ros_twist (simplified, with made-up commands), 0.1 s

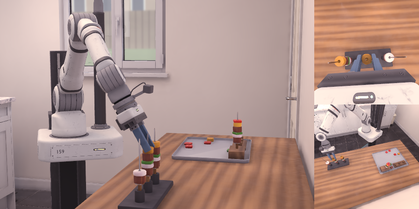R 730 187 152, 23 44 -87, 88 -47 0, 31. Base. Camera 1973 -102 432, -96 25 -12, 25 97 0

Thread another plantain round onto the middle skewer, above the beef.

twist: {linear: {x: 0.005, y: -0.002, z: 0.000}, angular: {x: 0.03, y: 0.06, z: 0.00}}
gripper: {position: 0.046}
cmd_vel: {linear: {x: 0.000, y: 0.000}, angular: {z: 0.00}}
